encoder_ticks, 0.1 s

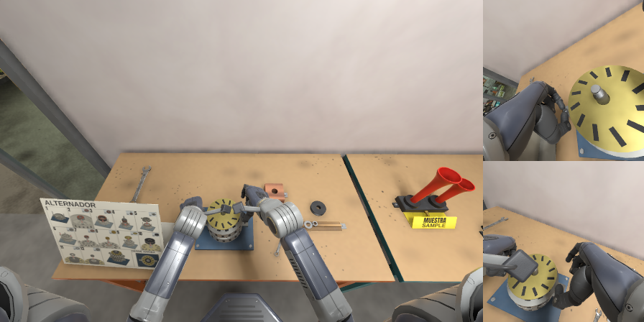R joints -14 -5 -13 110 0 -59 33, 419 -1 197, 5 40 -91, 100 1 6, 33, tips 16 14 110, 15 80 110, 7 43 74, -10 40 66, -21 39 59. L joints -13 -8 -5 103 -24 -66 41, 418 155 118, -1 0 -100, -95 -32 0, 1, tips 18 -35 107, 18 -56 109, 6 -45 63, -10 -42 56, -22 -41 51. Torso joints 803. Base. Head 0 50. Camera 109 0 810, 64 0 -77, 0 -100 0
1894,1997,1899,3297,2043,1373,2424,33,16,14,110,15,80,110,7,43,74,-10,40,66,-21,39,59,1897,1963,1989,3218,1775,1293,2510,1,18,-35,107,18,-56,109,6,-45,63,-10,-42,56,-22,-41,51,803,0,0,2048,2049,2616

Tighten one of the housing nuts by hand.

1894,1997,1900,3297,2044,1373,2424,33,16,13,109,15,80,110,7,43,74,-10,40,66,-21,39,60,1899,1957,1995,3218,1788,1309,2483,0,22,-58,90,23,-34,92,6,-44,63,-11,-42,57,-21,-41,51,803,0,0,2048,2049,2616
